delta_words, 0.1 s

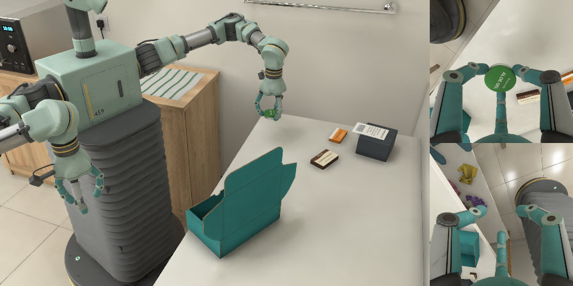R -352 663 730, 5 100 -5, -29 6 95, 56, tips 0 -36 146, 31 18 146, -31 18 147. L 191 720 1249, 0 100 0, 62 0 79, 47, tips 0 29 146, 28 -16 146, -29 -17 146. Base. Camera 848, -2 56 83, 100 3 0

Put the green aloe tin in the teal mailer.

R right 0 open 1t500500500i500500500m500500500 L left 2 up 8 near 7 cw 2 close 15t500489496i486508495m515509494
